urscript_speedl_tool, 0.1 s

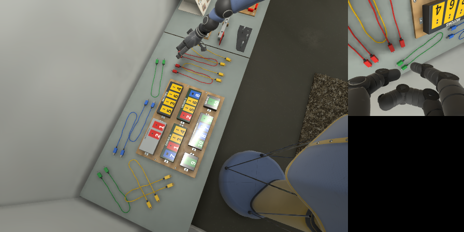R -18 1002 719, -58 82 -3, -57 -43 -70, 0, tips 0 -23 169, 15 18 178, -15 -25 119. Base. Camera 2005, -5 95 32, 100 5 0

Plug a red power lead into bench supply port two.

speedl(in_tool([0.054, -0.084, 0.164, -0.02, 0.01, -0.02]), a=5)
rq_move(255)
set_thumb([0.000, 0.000, 0.000])
set_index([0.000, 0.000, 0.000])
set_middle([0.000, 0.000, 0.000])
set_base([0.000, 0.000, 0.00])
